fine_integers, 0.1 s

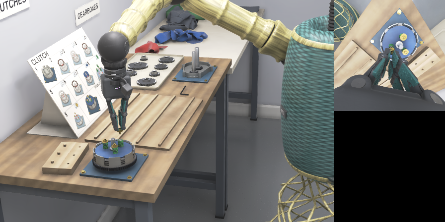R 739 131 127, 1 0 -100, 99 15 1, 8. Base. Camera 714 1639 793, -7 -92 -39, -100 9 -3
73907,13056,12702,20485,23735,56,773,0,0,0

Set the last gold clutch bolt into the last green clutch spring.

73876,13122,12230,20481,23735,67,0,1,0,4
